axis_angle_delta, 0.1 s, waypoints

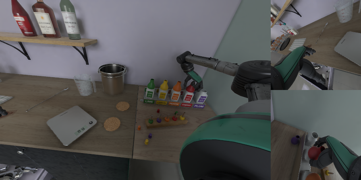R 337 -692 141, 0 0 -100, -86 -51 0, 49, tips 16 15 124, 24 79 125, 6 79 125, -10 42 56, -22 42 51. L 572 207 153, 0 0 -100, -100 0 0, 96, tips 15 12 123, 21 -106 124, 4 -106 125, -13 -107 122, -28 -104 102. Base. Head -36 29. Camera 122 -53 473, 66 -51 -56, -58 -81 6

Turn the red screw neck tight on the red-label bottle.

right position: 0.1 0.0 0.0; rotation: 0.00 0.00 1.00 13.8; gripper: 6.0; thumb: 0.0 -0.6 0.0; index: 0.0 0.6 0.0; middle: 0.0 0.5 0.0; ring: 0.0 -0.1 0.1; little: 0.0 -0.1 0.2
left position: 0.0 0.0 -0.1; rotation: -0.37 -0.93 0.02 0.1
base: 0.0 0.0 0.0
head: 1.0 0.7
